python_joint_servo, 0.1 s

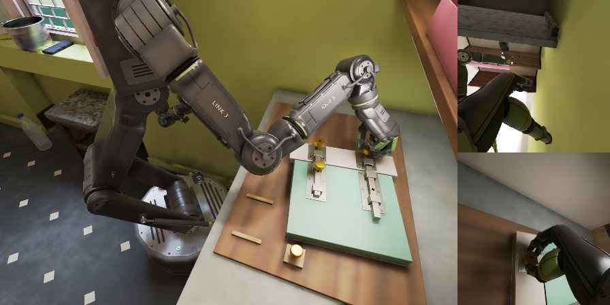R joints 29 32 -11 93 1 -102 65, 515 -423 873, 0 1 -100, 43 -90 -1, 21, tips 12 29 124, 24 64 125, 5 64 125, -10 43 56, -22 42 51. L joints -5 34 -79 71 -133 -101 25, 228 188 797, 62 28 73, -45 89 3, 96, tips 15 12 123, 21 -106 124, 4 -106 125, -13 -107 122, -28 -104 102. Torso joints 432. Base. Camera -2 -711 1344, 24 65 -72, 92 -38 -3
right.servo_j([0.500, 0.557, -0.197, 1.625, 0.018, -1.783, 1.133])
right.gripper.move(0.021)
right.move_thumb(0.012, 0.029, 0.124)
right.move_index(0.024, 0.064, 0.125)
right.move_middle(0.005, 0.064, 0.125)
right.move_ring(-0.010, 0.043, 0.056)
right.move_little(-0.022, 0.042, 0.051)
left.servo_j([-0.082, 0.588, -1.387, 1.237, -2.318, -1.757, 0.429])
left.gripper.move(0.096)
left.move_thumb(0.015, 0.012, 0.123)
left.move_index(0.021, -0.106, 0.124)
left.move_middle(0.004, -0.106, 0.125)
left.move_ring(-0.013, -0.107, 0.122)
left.move_little(-0.028, -0.104, 0.102)
torso.move(0.432)
base.move(0.000, 0.000, 0.000)

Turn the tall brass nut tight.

right.servo_j([0.464, 0.595, -0.183, 1.664, 0.091, -1.712, 1.037])
right.gripper.move(0.031)
right.move_thumb(0.013, 0.022, 0.124)
right.move_index(0.024, 0.070, 0.125)
right.move_middle(0.005, 0.071, 0.125)
right.move_ring(-0.010, 0.042, 0.057)
right.move_little(-0.021, 0.041, 0.052)
